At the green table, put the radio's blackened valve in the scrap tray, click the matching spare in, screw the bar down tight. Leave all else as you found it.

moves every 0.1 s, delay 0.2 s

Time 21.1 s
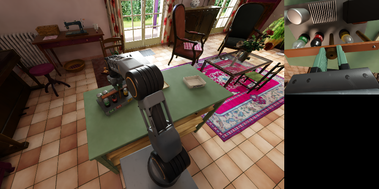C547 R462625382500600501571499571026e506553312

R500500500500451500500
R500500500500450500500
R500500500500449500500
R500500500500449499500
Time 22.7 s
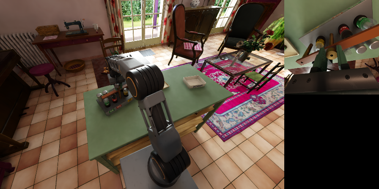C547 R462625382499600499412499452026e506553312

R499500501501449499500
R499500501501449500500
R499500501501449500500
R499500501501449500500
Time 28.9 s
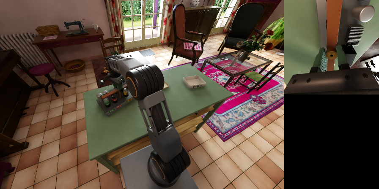C547 R462625382499600500409499542027e506553312

R500500501500446499500
R500500501501445499500
R499500501501445499500
R499500501501446499500
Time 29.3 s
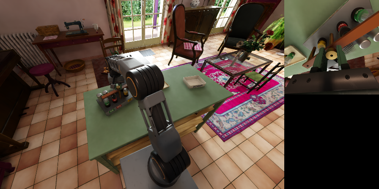C547 R463625382499600500408499461027e506553312

R499500501501446499500
R499500501501446499500
R499500501501446500500
R499500501501446500500
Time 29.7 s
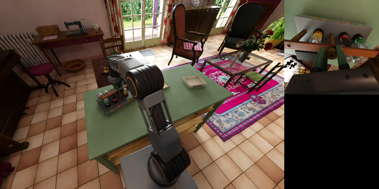C547 R463625382500600499468499405027e506553312

R499500501501446500500
R499500501501446500500
R499500500501446500500
R499500500501445500500
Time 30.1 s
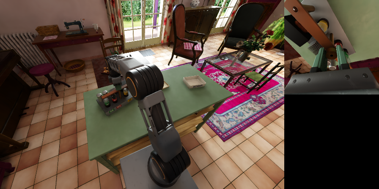C547 R463625382500600499548499412027e506554312

R499500500501446500500
R499500500501446501500
R499500500501445501500
R499500500500449501500
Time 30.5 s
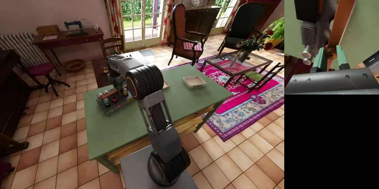C547 R463625382500600500597499476027e506554312

R500500500500469501500
hold
hold
R500500500500500501500
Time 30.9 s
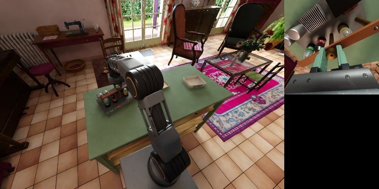C547 R463625382500600500594500534027e506553312

hold
R500500500500500501510
R500500500500502501508
R500500500500507501500
R500500500500526501500
R500500500500545500500
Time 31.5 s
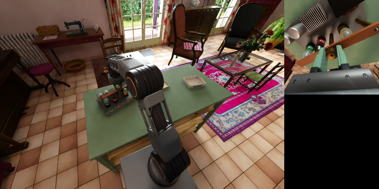C547 R463625382500600500595500532033e506553312

R500500500500552500500
R499500500501553500500
R500499500501554500500
R500499500500554501500
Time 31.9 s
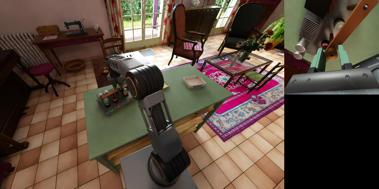C547 R463625382500600500594500467035e506553312

R500500500500554501500
R500500500500554500500
R500500500500554500500
R500500500500554500500
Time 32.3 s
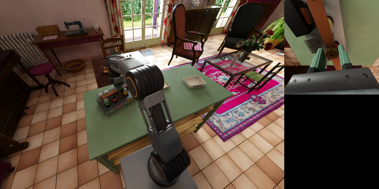C547 R462625382500600500539500408035e506553312

R500500500500555500500
R500500500500554501500
R500500500500554501500
R500500500500554500500
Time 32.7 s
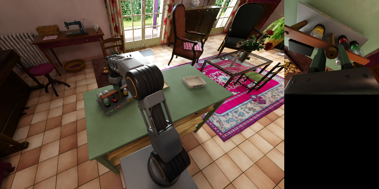C547 R462625382500600500457500410035e506553312

R500500500500554500500
R500500500500554500500
R500500500500554501500
R500500500500554501500
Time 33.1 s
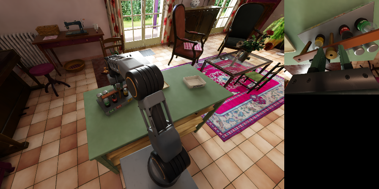C547 R462625382500600500404500471035e506553312

R500500500500554500500
R500500500500554500500
R500500500500554500500
R501500500500554500500
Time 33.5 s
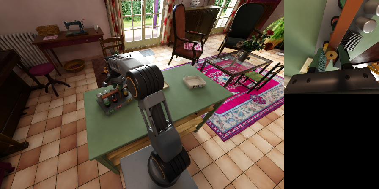C547 R462625382500600500414500551035e506553312

R500500500500554500500
R500500500500554501500
R500500500500554501500
R500500500500554500500
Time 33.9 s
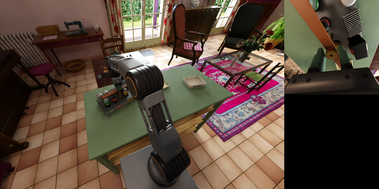C547 R462625382500600500480500598035e506553312

R500500500500554500500
R500500500500550500484
R500499500500529500500
R500500500500503500500
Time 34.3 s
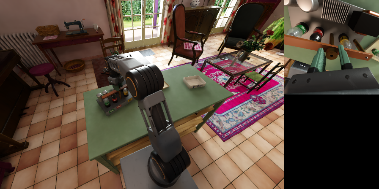C547 R462625382500600500558500581035e506553312

R500500500500476500500
R500500500500455500500
R500500500500447500500
R500499500500446500500
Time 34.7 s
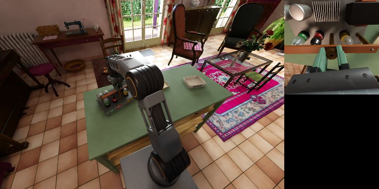C547 R462625382500600500550500587027e506553312

R500499500500446500500
R500499501500445500500
R500499501501446500500
R500499501501446500500
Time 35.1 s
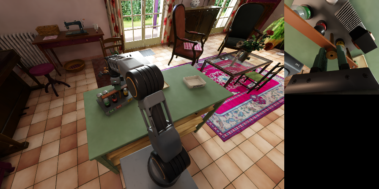C547 R462625382500600500470500595027e506553312

R500499501500446500500
R500499501501446500500
R500499501501445500500
R500499501501446500500
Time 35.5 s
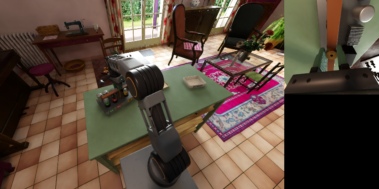C547 R462625382500600500409500542027e506553312

R500499501500446500500
R499499501500445500500
R499499501501446500500
R499498501501446500500
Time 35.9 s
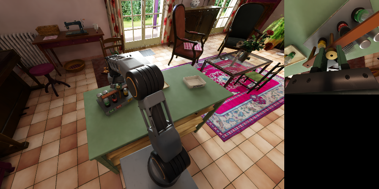C547 R463625382500600500408500460027e506553312

R499498501500446500500
R499498501501446500500
R499498501501446500500
R499498501500446500500
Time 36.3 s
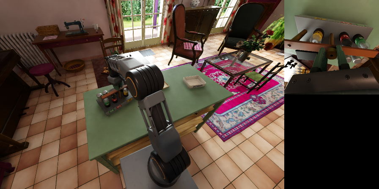C547 R463625382500600500467500406027e506553312

R499498501500446500500
R499498501501446500500
R499498500501446500500
R499498500500446500500
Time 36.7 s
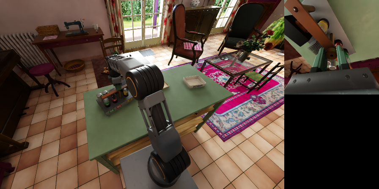C547 R463625382500600500548500412027e506553312

R499498500500446500500
R499498500500445500500
R499498500500445500500
R499497500500450500500
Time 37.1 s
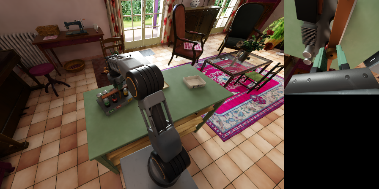C547 R463625382500600500597500476027e506553312

R500497500500469500500
hold
hold
hold
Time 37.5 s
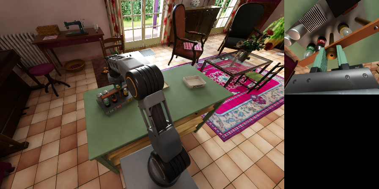C547 R463625382500600500594500534027e506553312

R500500500500500500500
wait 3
R500499500500502500510
R500498500500507500508
R500498500501526500500
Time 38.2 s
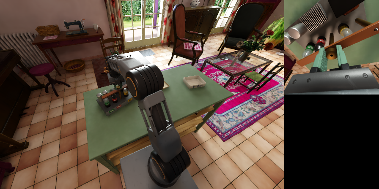C547 R463625382500600500594500533027e506553312

R500498500500545500500
R500500500500552500500
R500501500500554500500
R500501499500554500500
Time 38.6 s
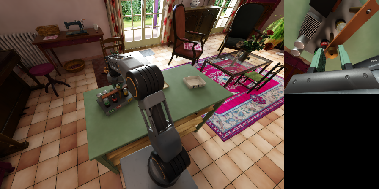C547 R462624382500600500597500477035e506553312

R500500500500554500500
R500500500500555500500
R500500500500554501500
R501500500500554501500
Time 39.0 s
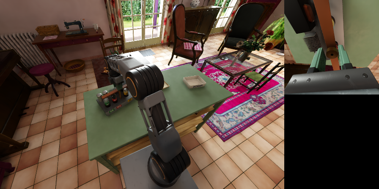C547 R462624382500600500547500412035e506553312

R501500500500554500500
R500500500500554500500
R499500500500554500500
R500500500500554500500
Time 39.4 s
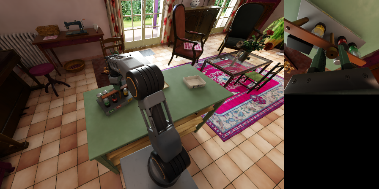C547 R463624382500600500467500406035e507553312

R500501500500554500500
R500501500500554501500
R500500500500554501500
R500499500500554500500
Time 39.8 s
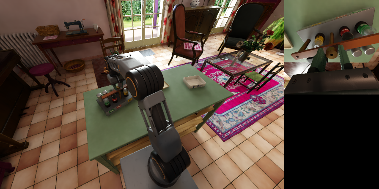C547 R462625382500600500408500461035e506553312

R500500500500554500500
R500500500500554500500
R501500500500554500500
R500500500500554500500
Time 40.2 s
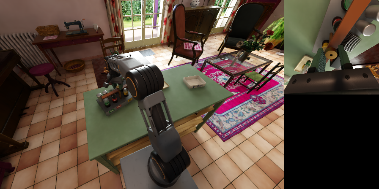C547 R462625382500600500405500532035e506553312

R500500500500554501500
R500500500501554501500
R500500500500554500500
R500500500500555500500
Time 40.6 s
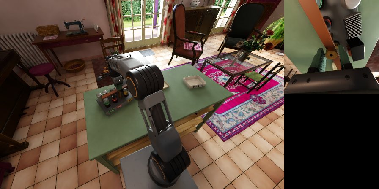C547 R463625382500600500469500595035e506553312

R500501500500554500500
R500500500500554500500
R500500500500550500484
R500500500500529500500
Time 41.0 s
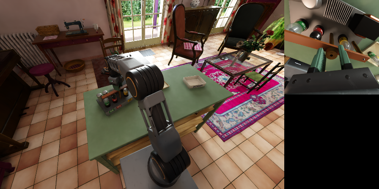C547 R462625382500600500550500586035e506553312

R500500500500503500500
R500500500500476500500
R500500500500455500500
R500499500500448500500
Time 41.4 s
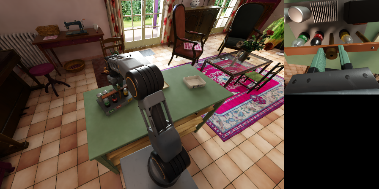C547 R462625382500600500558500582028e506553312

R500499500500447500500
R500499501500446500500
R501499501500446500490
R501499501500445500500
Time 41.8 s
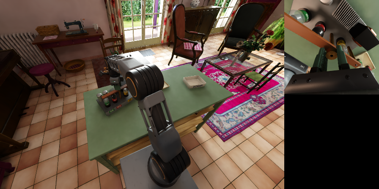C547 R462625382500600500480500598026e506553312

R500499501500446500500
R500499501500446500500
R500499501500446500500
R500498501500446500500
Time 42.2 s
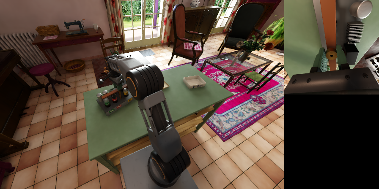C547 R462625382500600500414500551026e506553312

R500498501500446499500
R500498501500446499500
R500498502500446499500
R500498502501446499500
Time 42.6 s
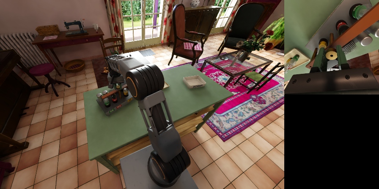C547 R463625382500600500404499471026e506553312

R500498502501446500500
R499498501501446500500
R499498501501445500500
R499498501501446500500
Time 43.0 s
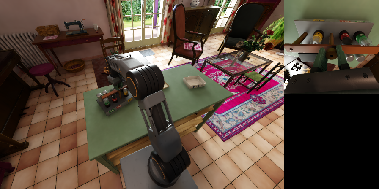C547 R463625382500600500457499410026e506553312

R499498501501446500500
R499498501501446500500
R499498500501446500500
R500499500500446500500
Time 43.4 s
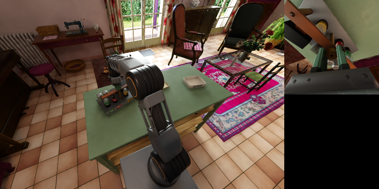C547 R463624382500600500538500408026e506553312

R500500500500446499500
R500500500500446499500
R500500500500446500500
R500499500500446500500
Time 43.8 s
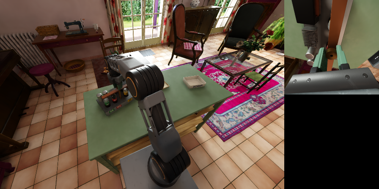C547 R462624382500600500590500456026e506553312

R501499500500450500500
R500500500500469500500
R500500500500490500500
hold
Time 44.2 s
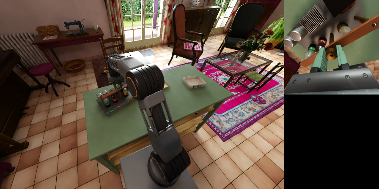C547 R463624382500600500595500533026e507553312

R500500500500500500500
R500498500
R502491500501502501500
R506484498502504502500
R516487494503509502500
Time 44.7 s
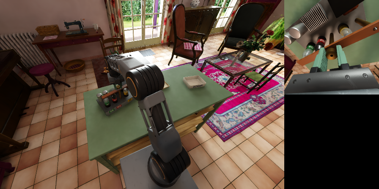C547 R463623382500600501594500534026e507552311

R526494490503513502500
R532504488502515501500
R532512488500517501500
R530518489499517500500
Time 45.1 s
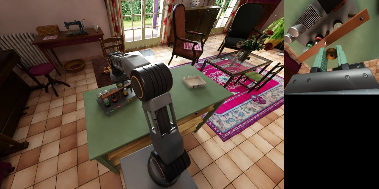C547 R471619379497600505598502519026e514546304

R530521489499517500500
R528523489499517500500
R526526489499516500500
R523529491499516500500
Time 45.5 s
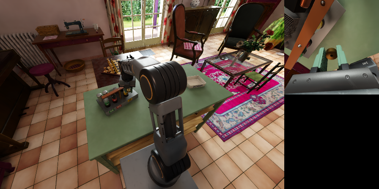C547 R485627374497600505600503492026e519544300

R521532492498517500500
R519536493497517499500
R515538494498516499500
R510537495498514499500
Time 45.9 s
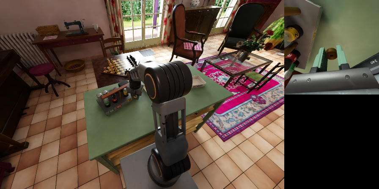C547 R494639371498600503595503470026e520544301

R506533497498511499500
R503524499499506500500
R501515499500502500500
R500506500
